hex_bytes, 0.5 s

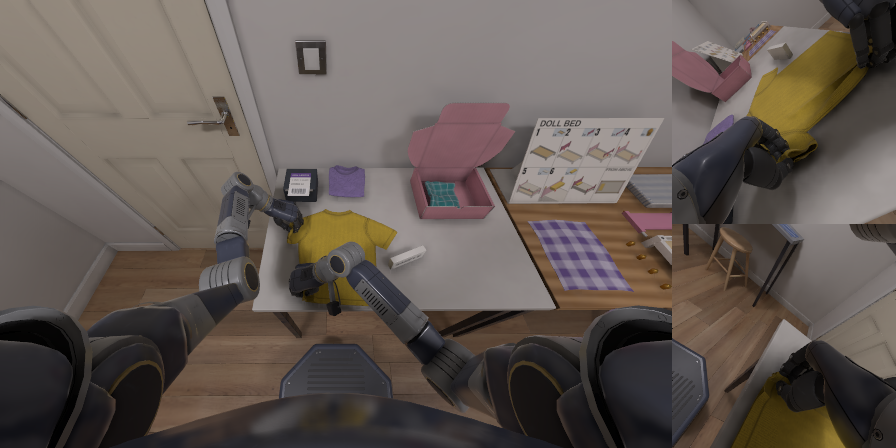R -88 692 215, 1 100 0, -100 1 1, 0, tips 16 45 121, 20 59 125, 4 57 124, -12 55 122, -28 56 109. L -157 693 443, 5 100 0, -100 5 0, 0, tips 17 -42 121, 21 -56 123, 4 -56 122, -12 -57 121, -28 -59 109. Base. Head 0 56. Camera 1486, 0 83 56, 100 0 0

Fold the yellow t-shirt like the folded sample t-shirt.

8027F27F6800800800FF28068237F48077F28048067E37FC8007E28017FE7E38007F97DB802800800800FFF8027E47F77FD81C7FA7FF8237FF8008238007FE81E800800800800800800
